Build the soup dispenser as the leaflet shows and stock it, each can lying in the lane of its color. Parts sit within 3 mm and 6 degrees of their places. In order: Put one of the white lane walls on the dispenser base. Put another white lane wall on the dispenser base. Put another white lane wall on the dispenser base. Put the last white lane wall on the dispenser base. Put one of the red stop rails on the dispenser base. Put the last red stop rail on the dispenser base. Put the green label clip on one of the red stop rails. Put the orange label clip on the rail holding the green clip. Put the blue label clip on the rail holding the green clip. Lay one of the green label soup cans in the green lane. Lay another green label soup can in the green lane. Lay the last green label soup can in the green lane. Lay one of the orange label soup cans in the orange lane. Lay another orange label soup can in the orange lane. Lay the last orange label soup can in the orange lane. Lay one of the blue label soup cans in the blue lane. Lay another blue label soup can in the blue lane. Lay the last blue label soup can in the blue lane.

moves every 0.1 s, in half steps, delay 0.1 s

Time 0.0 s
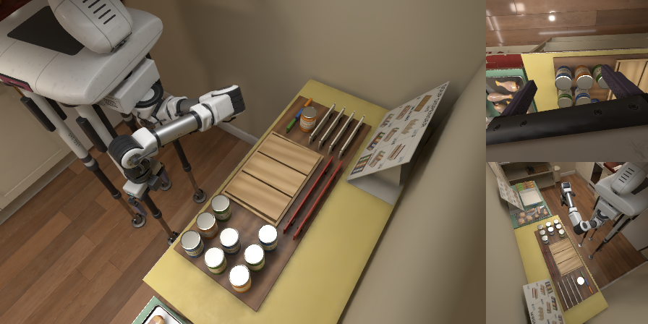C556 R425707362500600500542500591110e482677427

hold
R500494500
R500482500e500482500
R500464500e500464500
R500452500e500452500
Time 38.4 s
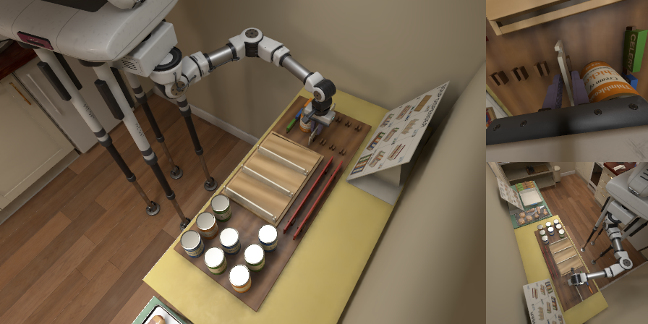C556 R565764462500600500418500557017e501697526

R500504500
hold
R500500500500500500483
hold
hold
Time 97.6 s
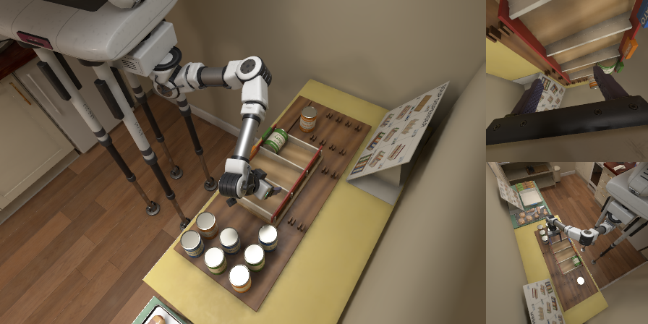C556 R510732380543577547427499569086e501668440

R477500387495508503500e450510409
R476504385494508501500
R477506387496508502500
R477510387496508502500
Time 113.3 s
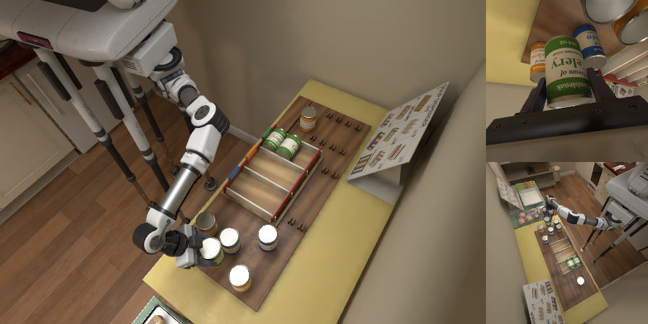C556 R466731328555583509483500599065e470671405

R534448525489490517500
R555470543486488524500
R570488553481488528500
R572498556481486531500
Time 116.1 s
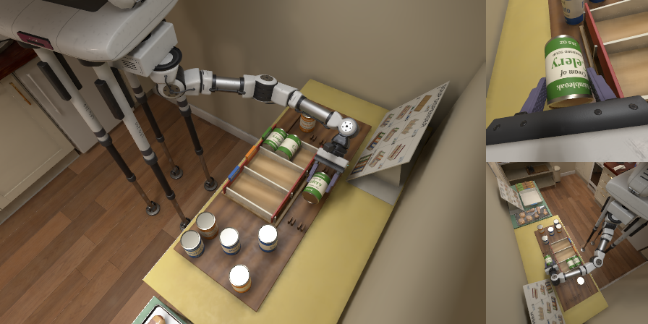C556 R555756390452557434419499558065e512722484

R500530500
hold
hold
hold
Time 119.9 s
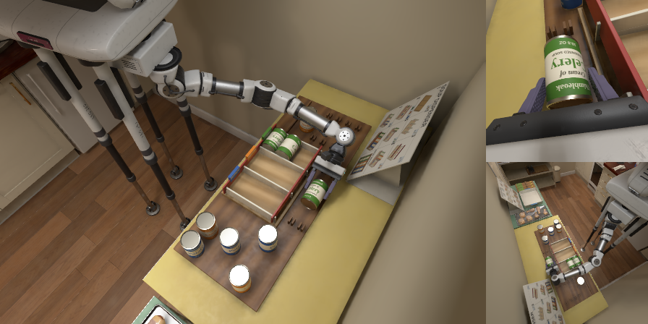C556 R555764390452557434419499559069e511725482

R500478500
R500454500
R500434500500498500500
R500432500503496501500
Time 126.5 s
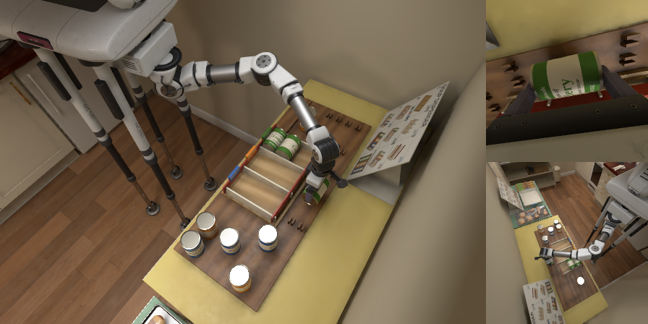C556 R554749389500600500443500418101e513679471

R489456575
R484468591
R483478601
R483484601
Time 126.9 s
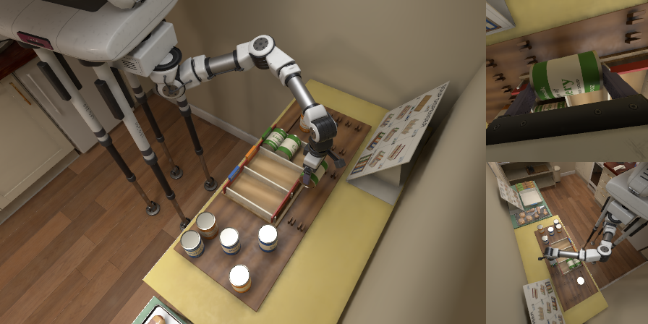C556 R552740405500600500443500418101e510673489

R483492598
R485500593
R488510569
R493518541
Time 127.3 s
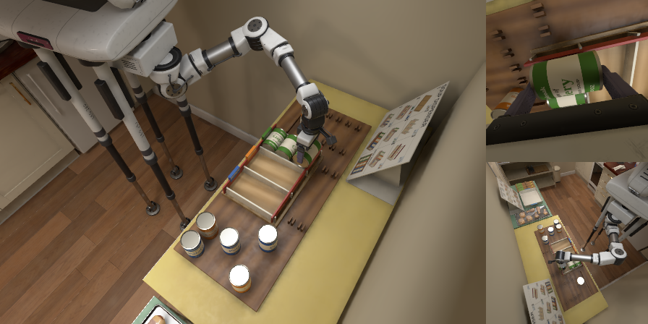C556 R549739425501600500443500418101e506670506

R495516516
hold
hold
hold
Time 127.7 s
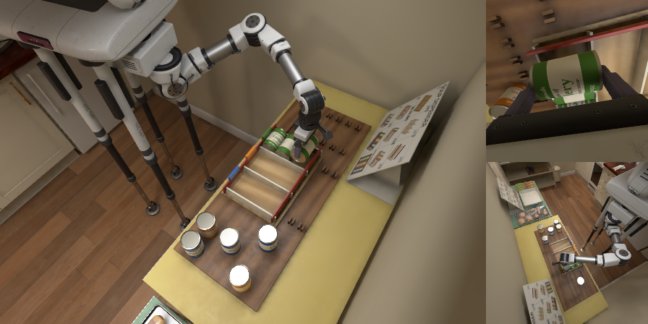C556 R548742428500600500443500418101e505671508

R503504501
R503512501498500501500
R502524499
R500536500
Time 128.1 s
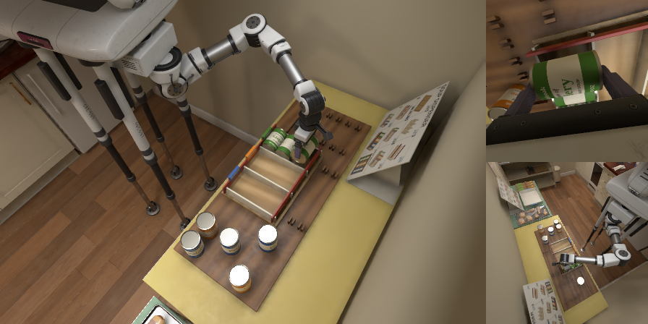C556 R548745428500600499443499418101e506672508

R499542498
R500540500
R498530501
R498518501
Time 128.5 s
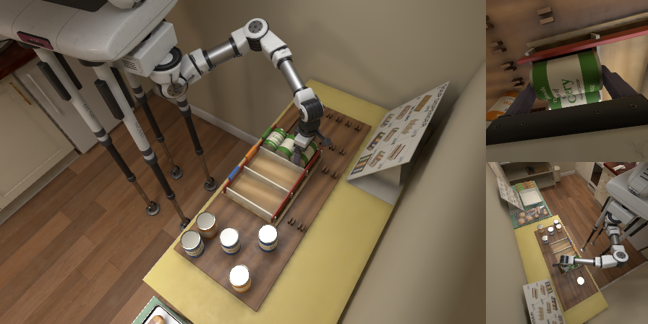C556 R548753428500600499443499418101e507676507

R500506500
hold
hold
R500500500500500500510
R500500500500500500504
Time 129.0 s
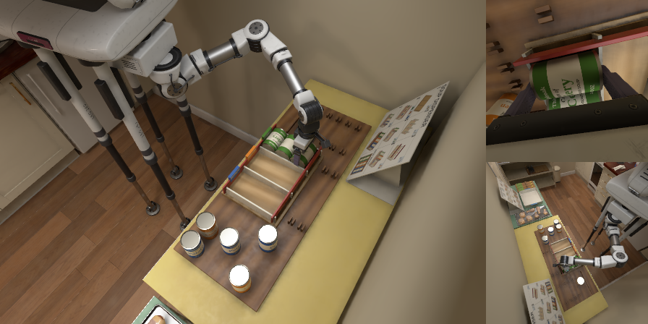C556 R548754428500600499443500418101e507677507

hold
hold
hold
hold
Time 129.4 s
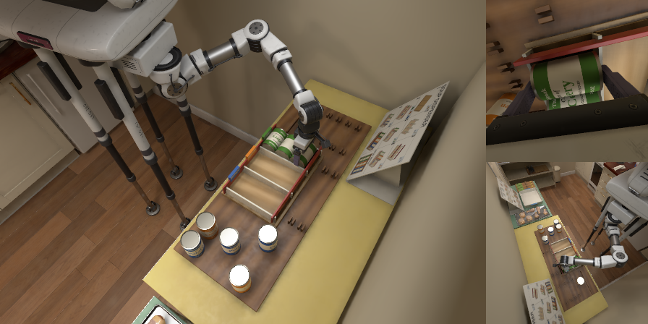C556 R548754428500600499443500418105e507677507

hold
hold
R500480500
R500456500
R500430500
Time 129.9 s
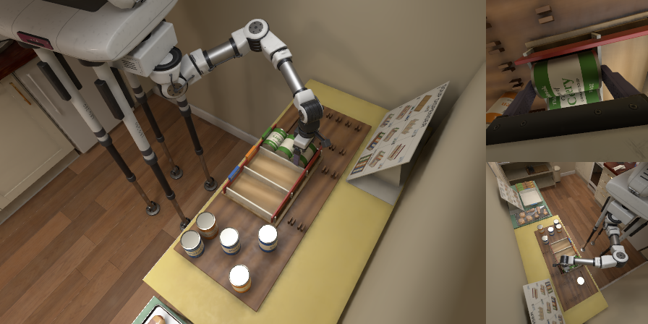C556 R548750428500600499443499418105e507675507

R502420504500502500481
R507434521492508493500
R511460540482514485500
R513480557475516480500
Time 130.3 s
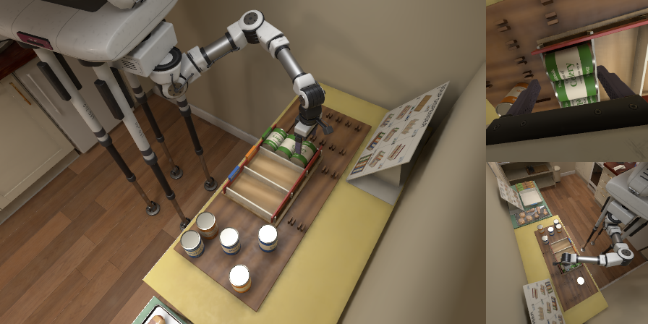C556 R549737432505600493438498421086e502669515

R514488563472518479500
R515496565472520479500
R517498564475520480500
R517500564475518480500
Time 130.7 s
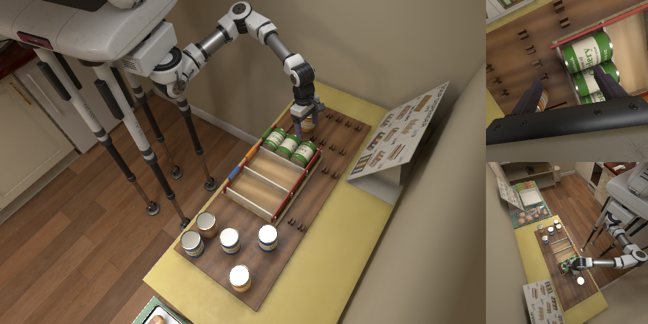C556 R553735445518595473428494431086e490675536

R515500565474518478500
R513502566472518479500
R512502564472518479500
R514504563474518478500
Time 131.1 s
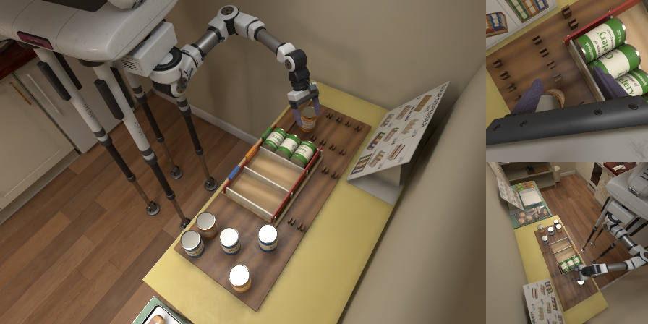C556 R556736459527584453418494443086e476690552

R514508563474518478500
R513512561475518480500
R513516557476518481500
R509526536482514485500
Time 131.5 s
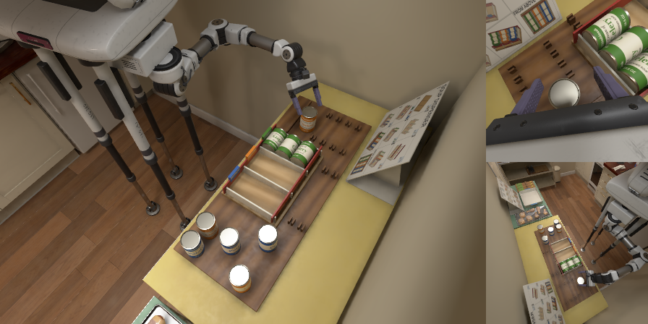C556 R558738472531569435411498455086e464709559

R505530518490508490500
R501522506
hold
hold
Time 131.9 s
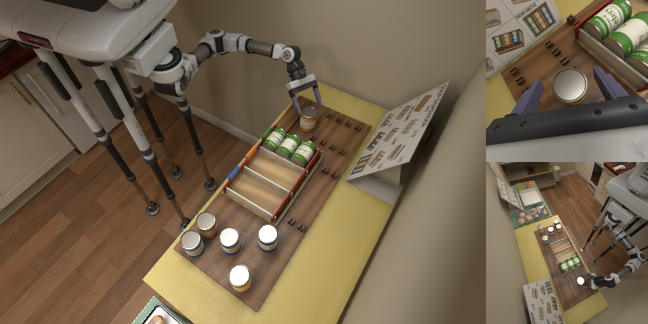C556 R559742475532564430409500458086e461716559

R499500498
hold
hold
R502512499
R502526499
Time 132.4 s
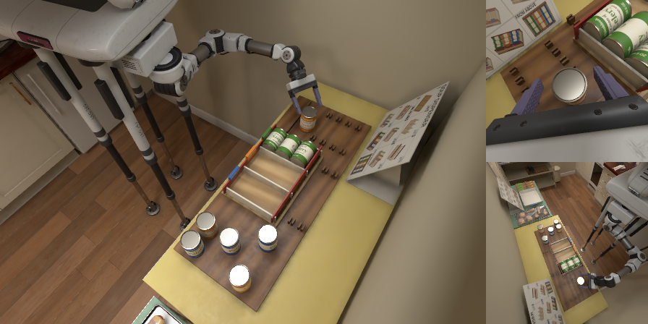C556 R559742475532564430409500458086e461716559

R502550499498500501500
R500568500
R499570498
R500556500500500500460
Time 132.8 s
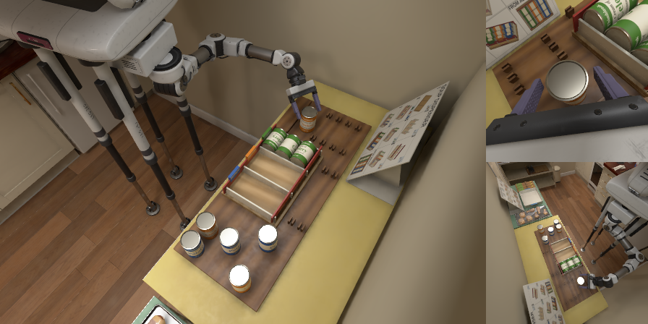C556 R559754475531564430409499458086e460723557

R500534500500500500460
R500516500500500500460
hold
R500502500502500499460
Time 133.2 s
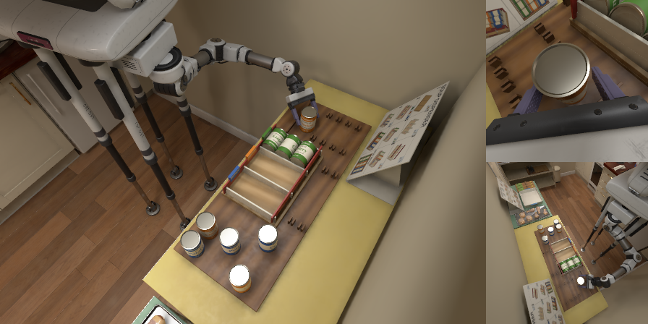C556 R559760475531564430409499458066e460726557

R500500500502500499490
R500500500500500500490
R500500500500500500490
hold
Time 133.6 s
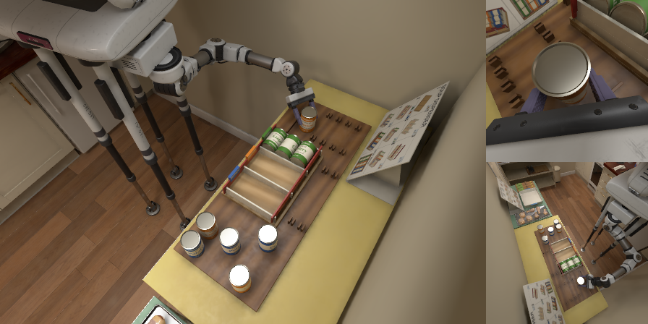C556 R559760475531564430409499458065e460726557

hold
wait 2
R500478500
R498456501502500499500
R495440498511506499500
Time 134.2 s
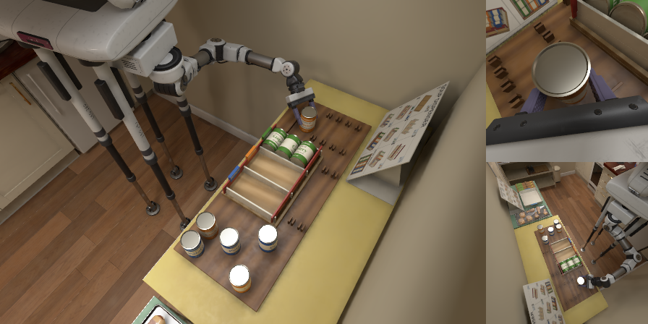C556 R559758474532564430409499458065e460723557

R489438492520510498500
R480444481529514498500
R472454470533518498500
R466460464535518497500
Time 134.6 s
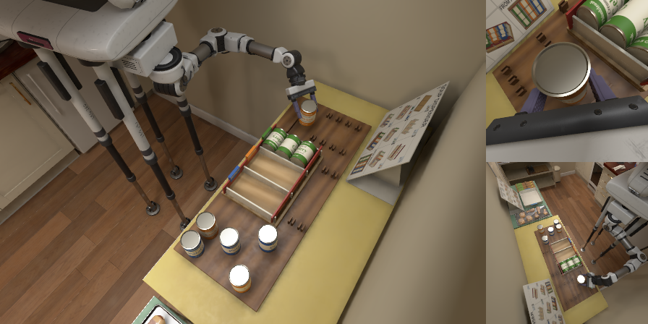C556 R556746472527575439406507466065e466707558

R463466461534518495500
R461472458534518495500
R460476456535518497500
R460478456535518497500
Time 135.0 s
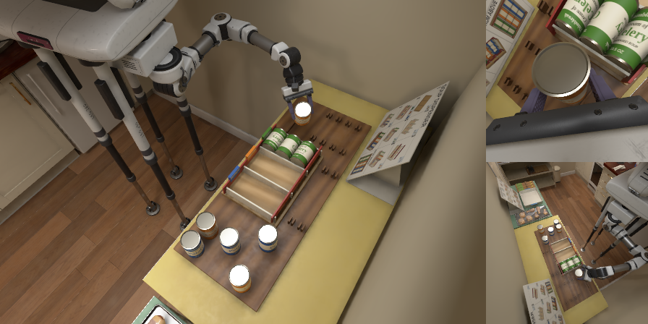C556 R548740463523587457403516481065e473690554

R460480456535518497500
R459482454535518497500
R459484454535518497500
R459484454535518497500
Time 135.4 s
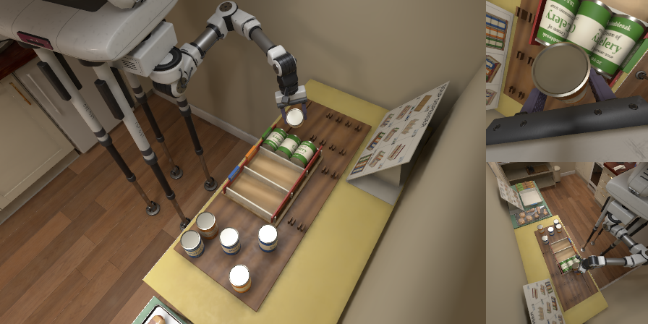C556 R540736454521595478402521499065e482675543

R459486454535518497500e546448431
R459488454535518497500e553474427
R461490453535518497500e561502425
R461492453535518497500e561506416
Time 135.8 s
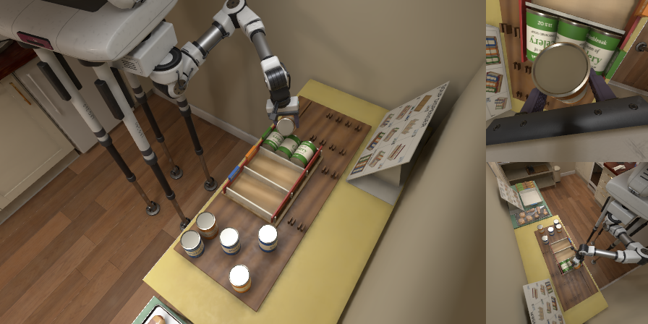C556 R531733444522598500404522518065e493669529

R460494451537516496500e554488407
R460496451537516496500e543470396
R460496451535518497500e534464392
R461502453535518497500
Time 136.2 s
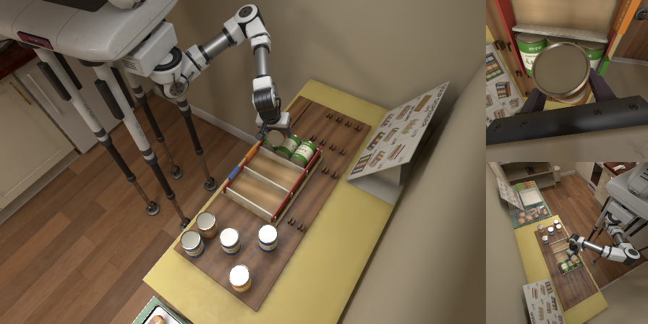C556 R523733434526594522408517534065e503665508

R461506453535518497500
R463514454535518497500
R466522459535518497500
R475534471534516495500
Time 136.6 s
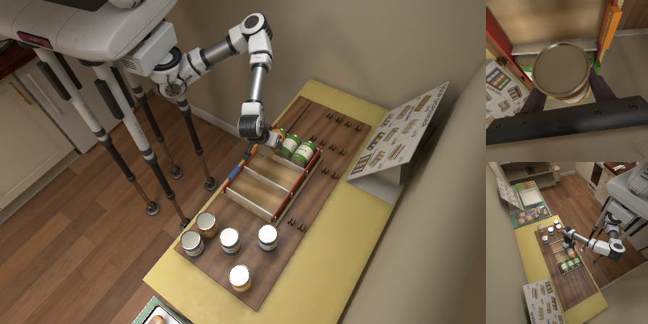C556 R515735424532585541414509549065e507662484

R484544479530514497500e505512410
R492552490518510499500e504516441
R496548497
R498530501
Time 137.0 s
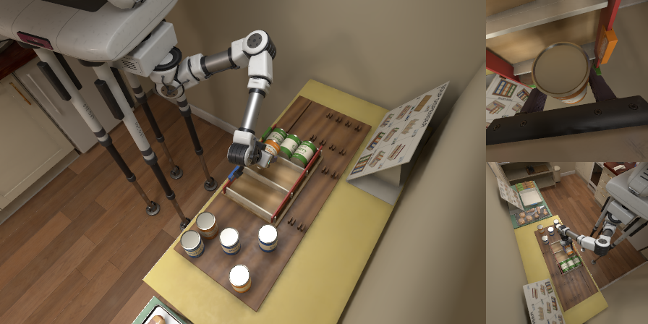C556 R512745420538576553418501558065e509666471

hold
hold
hold
R498504501502498499500
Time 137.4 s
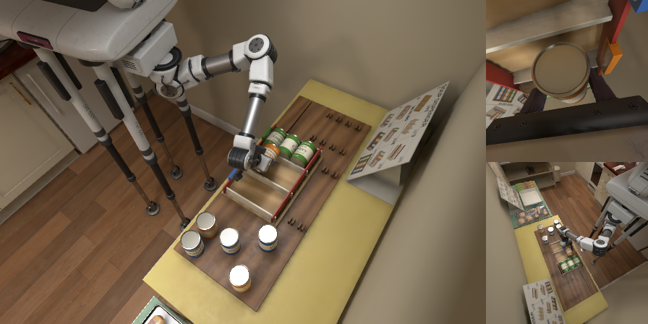C556 R512748420538577552418501558065e509667471

R497512499
R497524499
R500532500
R500536500
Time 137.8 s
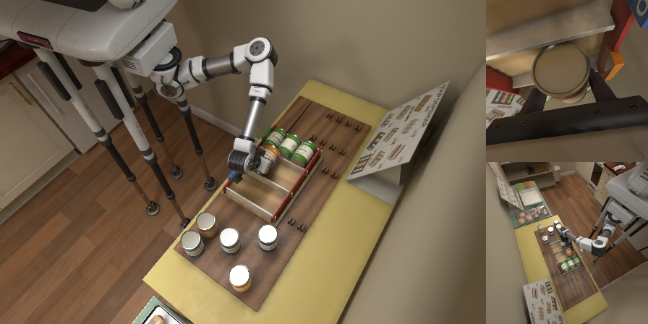C556 R511752420537576553418501557065e510670469

R500536500
R497528499
R500518500
R500508500
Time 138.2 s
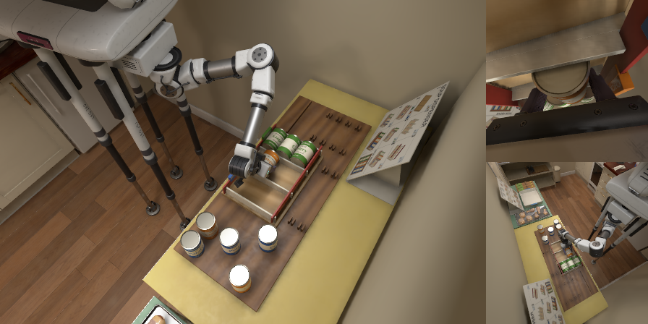C556 R511759420537576553418501557065e511674468

hold
hold
R500502500500500500510
R500502500500500500504
hold
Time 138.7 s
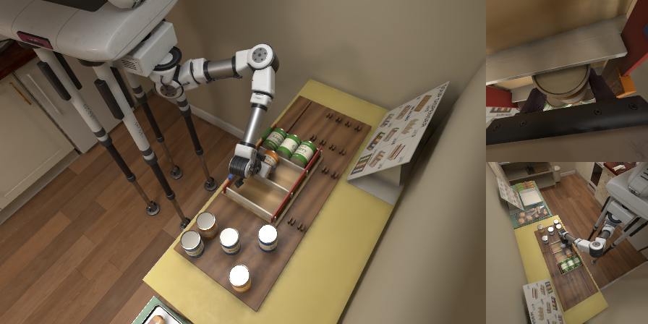C556 R511759420537576553418501557066e511674468

hold
R496490502
R490470508
R487460509
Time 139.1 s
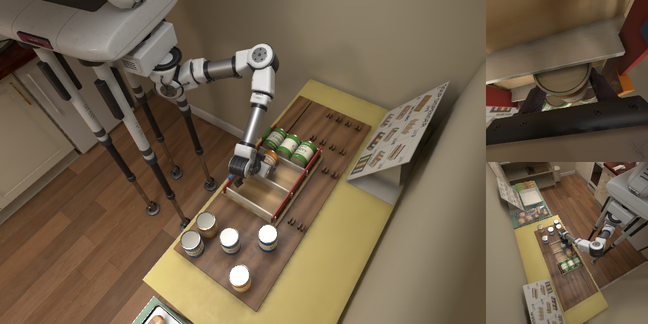C556 R511757421537576553418501557069e511672469

R489466509
R491476505
R496484505
R497488504
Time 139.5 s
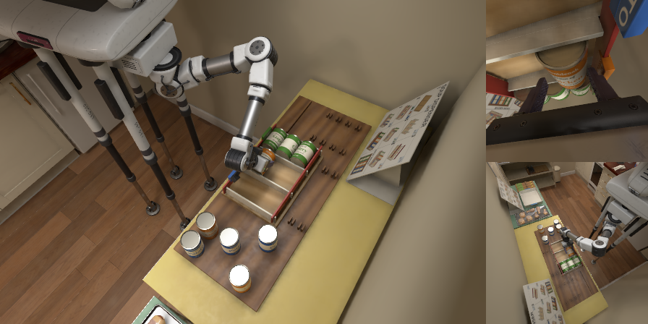C556 R509751422537576553418501557069e510668471

R496490502
R498490501
R500490500
R500492500
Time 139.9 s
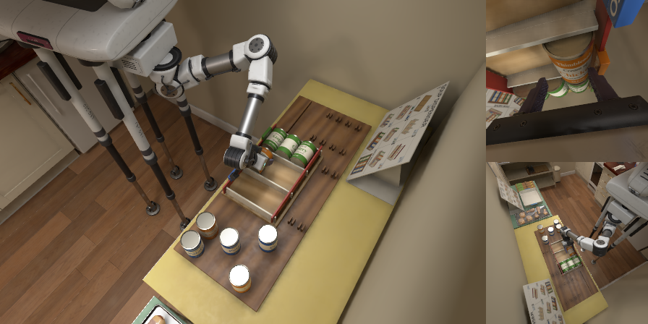C556 R508749422537576553418501557069e509667471

hold
hold
hold
R500480496498500501500
R498462488496500505517
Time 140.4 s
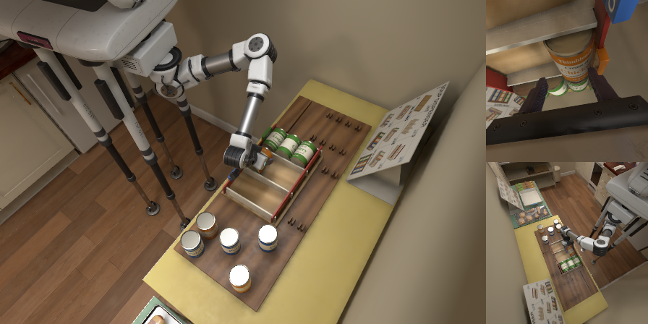C556 R508748422537576553418501557069e509666472

R493456458485500510500
R485462428475500516500
R482472405469500522500
R480480397467500523500
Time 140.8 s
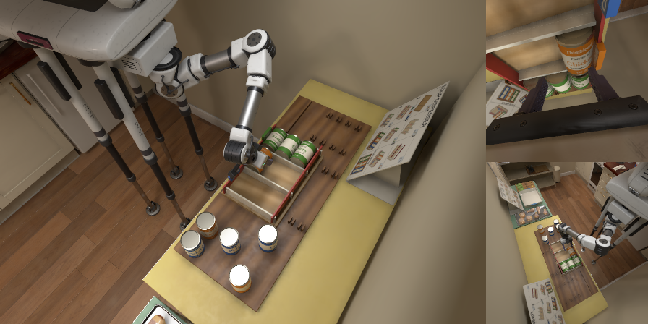C556 R506739412530586542418501557083e508665472

R481486394467500523500
R481490394467502523500
R478492393467502523500
R478494393467500523500
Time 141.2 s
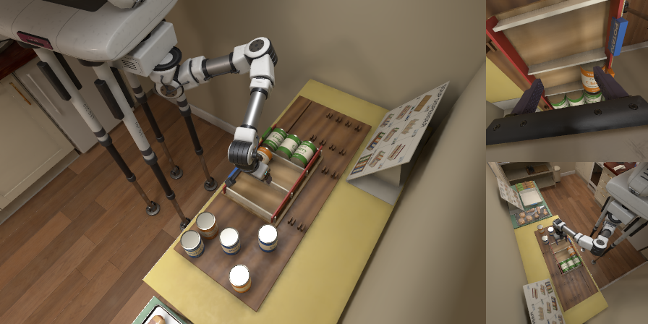C556 R502736390514597520418500557086e510671466

R480494393467500523500
R480496393467500523500
R477496392467500523500
R477498392467500523500
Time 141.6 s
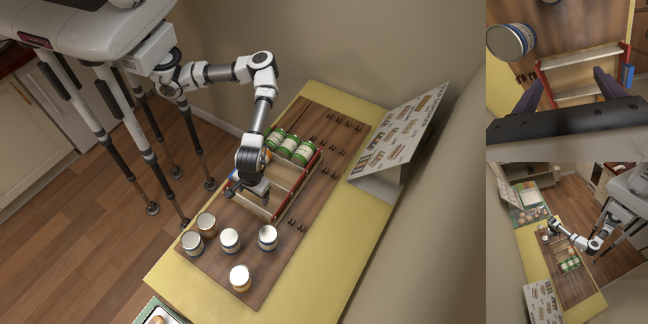C556 R497735368498600498418499557086e511679458

R477498392467500523500
R477498392467500523500
R479500391467500523500
R479502391467500523500
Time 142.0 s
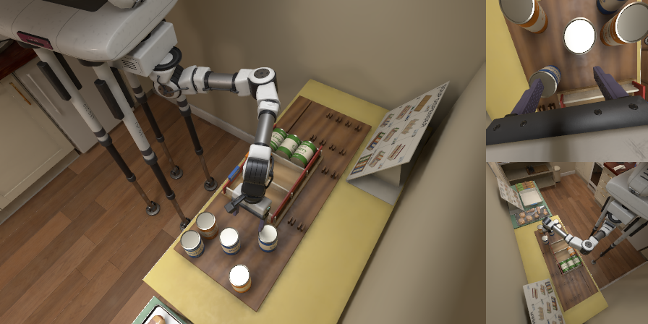C556 R492734345481595475418499558086e510689449

R478506393466500521500
R479510395464500522500
R480516397466500521500
R482524405469498522500
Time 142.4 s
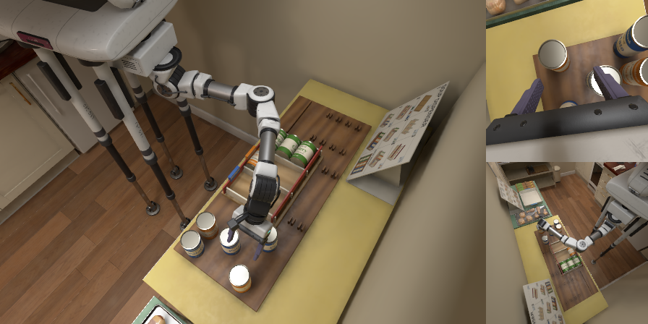C556 R488735323466582454419499558086e506701439

R487534434476498515500
R493538467484500509500
R496526489
hold
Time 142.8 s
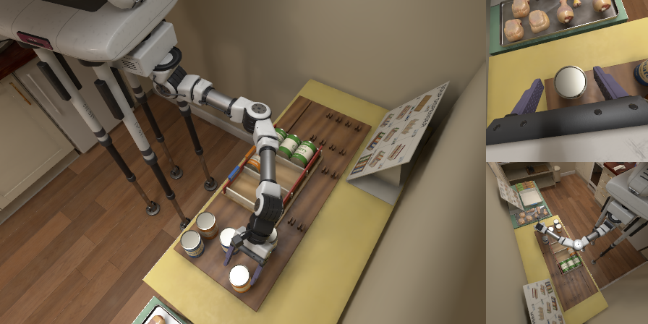C556 R486742312459571443419499558086e503710435

hold
hold
R498512501
R496528502499498503500
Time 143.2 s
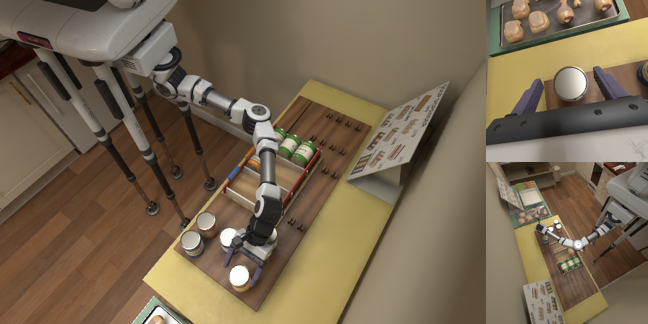C556 R486743312459571443418499558086e503710435

R496554502
R498572501
R500572500
R500558500502502499460
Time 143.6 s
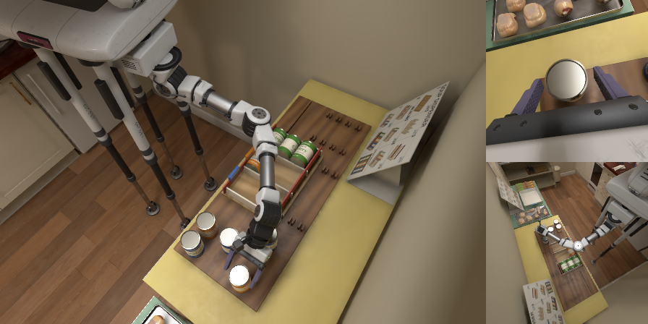C556 R485754312458570442418498557086e503717436

R500536500500500500460
R500516500500500500460
hold
R500500500500500500460
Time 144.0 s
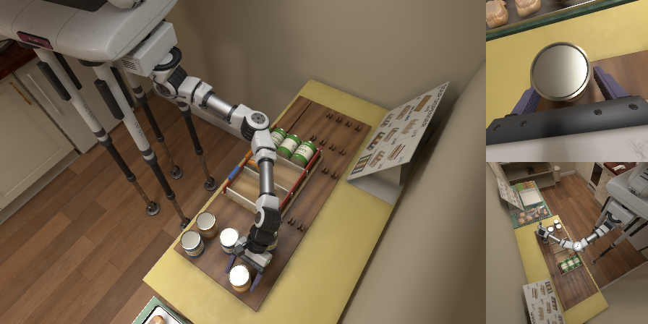C556 R485761312458570443418498557073e502720436

R500500500500500500460
R500500500500500500490
R500500500500500500490
R500500500500500500490
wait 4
R500478500
R500454500
